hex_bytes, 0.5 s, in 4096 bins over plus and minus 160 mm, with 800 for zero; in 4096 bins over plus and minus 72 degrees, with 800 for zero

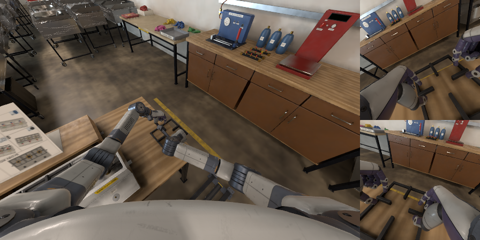R -33 676 392, -31 89 33, 74 0 67, 17, tips 15 24 124, 15 69 125, 7 43 74, -10 40 66, -21 39 59. L -124 677 491, 15 97 -17, -74 0 -67, 17, tips 15 -24 125, 15 -69 126, 6 -44 75, -10 -40 66, -21 -39 60. Base. Head 0 52. Camera 1524, 0 79 62, 100 0 0

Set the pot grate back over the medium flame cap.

76080A930800800800E9C80283D8007FC7898028008008008008008008008008007AC8039548008017F3FC680C771800811891803800800800800800800800800800800800800800800
